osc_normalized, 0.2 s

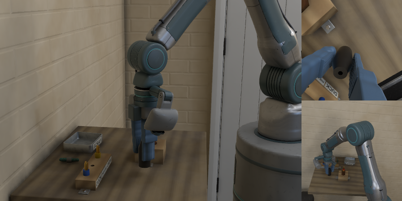R 300 428 65, 0 0 -100, -82 57 0, 30. Camera -118 1258 449, 43 -87 -25, -90 -44 0

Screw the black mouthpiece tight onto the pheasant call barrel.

[0.001, -0.049, 0.320, 0.007, 0.000, 0.678, 0.99]
